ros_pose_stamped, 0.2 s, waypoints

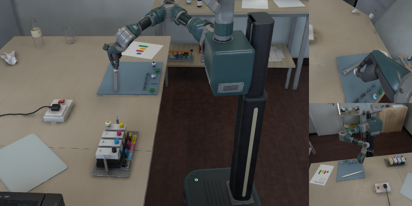R 533 -306 912, 0 -1 -100, 60 -80 1, 0, tips 15 35 124, 16 55 125, 7 44 63, -10 42 57, -22 42 51. Base. Camera 344 1278 1768, 0 -82 -57, -100 4 -5
pose: {position: {x: 0.5332, y: -0.3064, z: 0.9118}, orientation: {x: 0.948, y: 0.318, z: -0.001, w: 0.004}}
gripper: {position: 0.0000}
thumb: {thumb_x: 0.0147, thumb_y: 0.0351, thumb_z: 0.1244}
index: {index_x: 0.0162, index_y: 0.0546, index_z: 0.1254}
middle: {middle_x: 0.0067, middle_y: 0.0445, middle_z: 0.0633}
ring: {ring_x: -0.0104, ring_y: 0.0418, ring_z: 0.0566}
little: {little_x: -0.0218, little_y: 0.0417, little_z: 0.0513}
base: {forward: 0.0000, left: 0.0000, turn_left: 0.000}

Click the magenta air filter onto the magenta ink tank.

pose: {position: {x: 0.5385, y: -0.1839, z: 0.9180}, orientation: {x: 0.908, y: 0.419, z: 0.001, w: -0.001}}
thumb: {thumb_x: 0.0169, thumb_y: 0.0500, thumb_z: 0.1194}
index: {index_x: 0.0190, index_y: 0.0406, index_z: 0.1206}
ring: {ring_x: -0.0097, ring_y: 0.0412, ring_z: 0.0572}
little: {little_x: -0.0209, little_y: 0.0405, little_z: 0.0524}
base: {forward: 0.0002, left: 0.0000, turn_left: 0.000}
